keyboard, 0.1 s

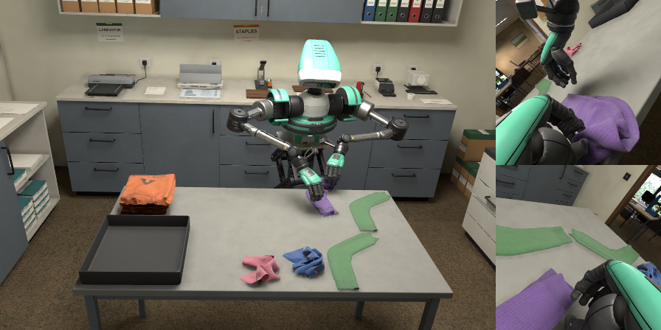R 339 948 1645, 19 98 -4, 52 -13 -85, 20, tips 15 29 124, 21 65 125, 4 65 125, -12 65 121, -28 68 110. L 424 956 1817, -12 97 -23, 42 26 87, 0, tips 19 -44 122, 23 -61 127, 4 -56 125, -13 -50 122, -28 -52 109. Base. Camera 1012, 1 44 90, 100 -3 0

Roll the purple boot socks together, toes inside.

R> d13 f4 s2 i2 e3
